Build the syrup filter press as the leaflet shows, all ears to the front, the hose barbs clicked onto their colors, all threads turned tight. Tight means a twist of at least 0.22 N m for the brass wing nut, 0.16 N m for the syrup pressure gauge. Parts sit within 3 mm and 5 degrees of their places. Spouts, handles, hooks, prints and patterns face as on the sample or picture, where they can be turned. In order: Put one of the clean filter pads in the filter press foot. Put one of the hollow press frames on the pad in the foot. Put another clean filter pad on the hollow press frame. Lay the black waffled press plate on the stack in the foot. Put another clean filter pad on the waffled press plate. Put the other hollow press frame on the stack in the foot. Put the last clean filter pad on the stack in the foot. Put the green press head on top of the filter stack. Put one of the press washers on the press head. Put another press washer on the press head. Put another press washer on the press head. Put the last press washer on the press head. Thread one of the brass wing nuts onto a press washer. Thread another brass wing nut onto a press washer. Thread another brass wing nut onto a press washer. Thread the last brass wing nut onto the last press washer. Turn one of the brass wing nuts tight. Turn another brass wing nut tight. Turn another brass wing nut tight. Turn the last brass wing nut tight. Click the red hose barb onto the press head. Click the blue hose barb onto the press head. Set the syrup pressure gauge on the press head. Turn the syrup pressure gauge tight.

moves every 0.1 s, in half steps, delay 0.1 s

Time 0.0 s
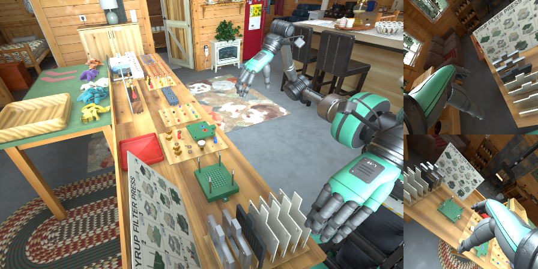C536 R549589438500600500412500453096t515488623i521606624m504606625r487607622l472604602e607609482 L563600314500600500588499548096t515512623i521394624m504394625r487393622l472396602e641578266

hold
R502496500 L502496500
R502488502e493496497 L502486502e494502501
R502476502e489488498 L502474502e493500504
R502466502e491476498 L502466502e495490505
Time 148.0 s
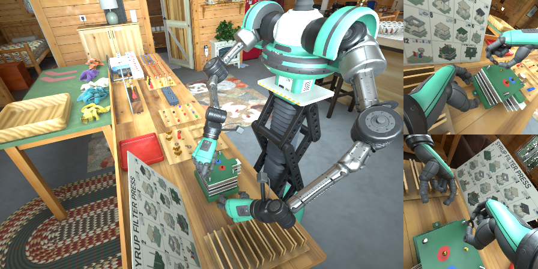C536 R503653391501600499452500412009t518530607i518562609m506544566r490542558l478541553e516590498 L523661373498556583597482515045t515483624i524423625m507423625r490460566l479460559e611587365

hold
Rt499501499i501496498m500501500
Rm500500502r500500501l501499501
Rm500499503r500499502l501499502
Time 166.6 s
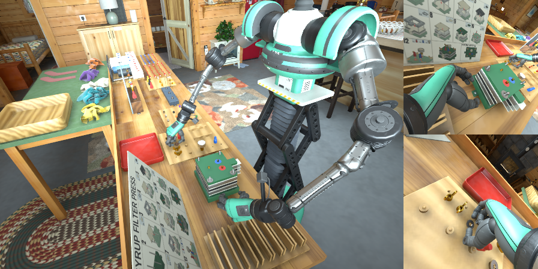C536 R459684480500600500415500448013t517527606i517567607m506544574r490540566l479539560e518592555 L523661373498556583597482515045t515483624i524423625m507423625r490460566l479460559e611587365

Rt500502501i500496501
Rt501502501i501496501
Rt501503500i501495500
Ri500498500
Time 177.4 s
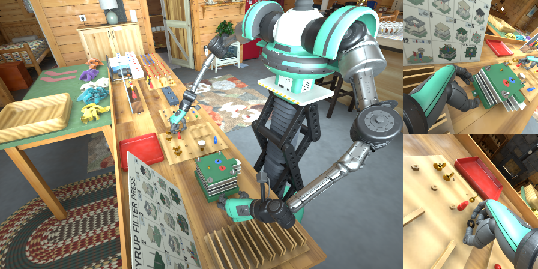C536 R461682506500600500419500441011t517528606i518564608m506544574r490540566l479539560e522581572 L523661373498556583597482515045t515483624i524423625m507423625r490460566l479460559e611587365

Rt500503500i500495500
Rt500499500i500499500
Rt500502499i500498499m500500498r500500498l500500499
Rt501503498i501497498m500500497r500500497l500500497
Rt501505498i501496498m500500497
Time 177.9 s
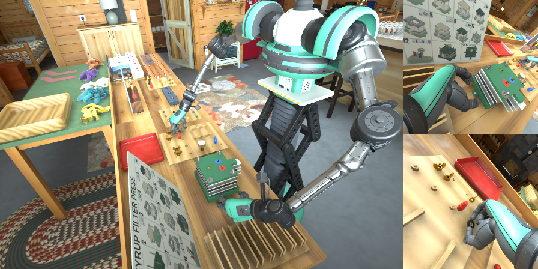C536 R461682506500600500419500441009t517528606i518562608m506544573r490540565l479539559e522581572 L523661373498556583597482515045t515483624i524423625m507423625r490460566l479460559e611587366

Ri501495498m500500497r500500497l501500497
Rm500500497r500500497
Rm500500497r500500497l500501498
R500500500m500500497r500500497l500500498
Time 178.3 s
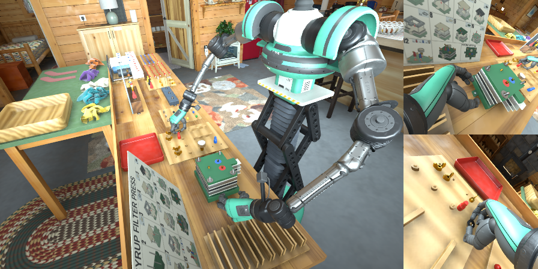C536 R461682506500600500419500441008t518530606i518562608m506544569r490540562l479539556e522581573 L523661373498556583597482515045t515483624i524423625m507423625r490460566l479460559e611587366

R500498500m500500497r500501498l500501498
R500488500
R500474500
R500452500t499502499r499501499
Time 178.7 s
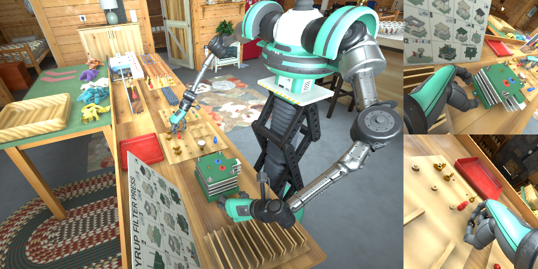C536 R461680506500600500419500441008t518530607i518562608m506544566r490541559l479541553e522580574 L523661373498556583597482515045t515483624i524423625m507423625r490460566l479460559e611587366

R505436493e496460521
R522438471
R539448444
R553462425
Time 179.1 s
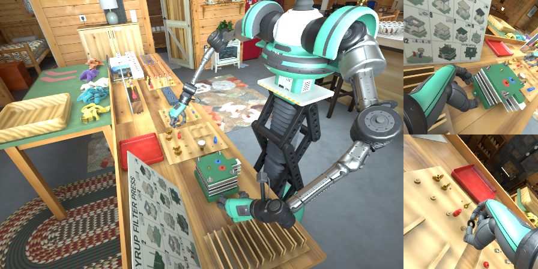C536 R464668502500600500419500441008t518530607i518562608m506544566r490541559l479541553e522574577 L523661374498556583597482515045t515483624i524423625m507423625r490460566l479460559e611587365

R559472415
R562478411
R560478411
R561478413e487534462
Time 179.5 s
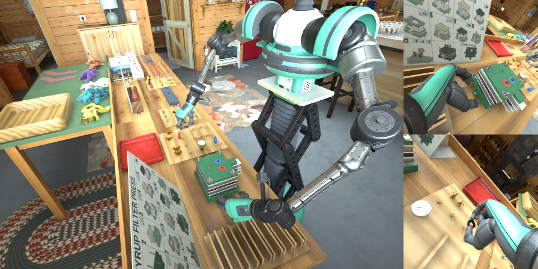C536 R477662483500600500419500441008t518530607i518562608m506544566r490541559l479541553e521581572 L523661373498556583597482515045t515483624i524423625m507423625r490460566l479460559e611587365

R561478413
R560478411500498500500
R562478411
R562476411
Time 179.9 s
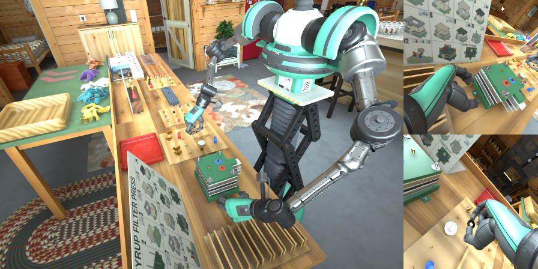C536 R490657464500600500419500441008t518530607i518562608m506544566r490541559l479541553e519590560 L523661373498556583597482515045t515483624i524423625m507423625r490460566l479460559e611587365

R563476412498500500500e492538428
R561478413
R559480413
R559488415
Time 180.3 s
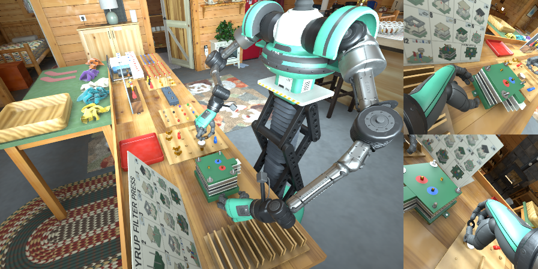C536 R504652445500600499419499441008t518530607i518562608m506544566r490541559l479541553e518599543 L523661373498556583597482515045t515483624i524423625m507423625r490460566l479460559e611587366

R554496420
R540510442e509518439
R525522464
R511516485
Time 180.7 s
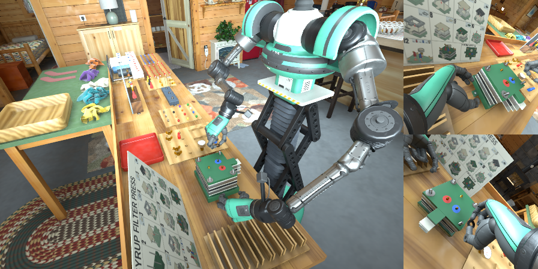C536 R514652430500600499419499441008t518530607i518562608m506544566r490541559l479541553e521603529 L523661373498556583597482515045t515483624i524423625m507423625r490460566l479460559e611587366

R505506497
hold
hold
hold
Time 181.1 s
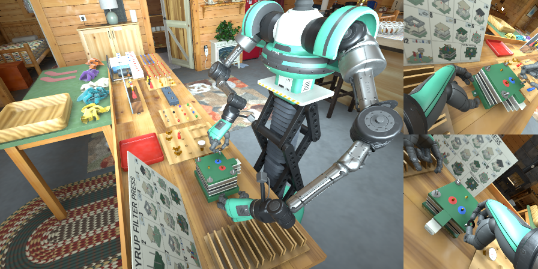C536 R515654429500600499419499441008t518530607i518562608m506544566r490541559l479541553e521604529 L523661373498556583597482515045t515483624i524423625m507423625r490460566l479460559e611587366

hold
hold
R498502498
R500506498
R500508498
